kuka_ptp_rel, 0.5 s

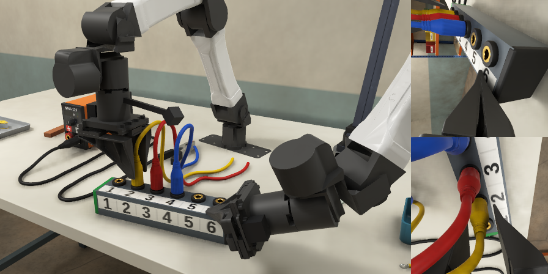R joints 3 27 79 72 90 78, 445 -235 887, 3 1 -100, 97 26 3, 34. L joints 31 34 113 -29 53 71, 427 -77 856, 30 -88 -37, -10 35 -93, 0. Camera 851 261 1179, -72 -60 -34, -64 77 0

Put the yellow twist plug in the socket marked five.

R: PTP_REL {A1 -0.01, A2 0.11, A3 -0.02, A4 -0.05, A5 -0.10, A6 -1.41}
R: GRIP(10.9)
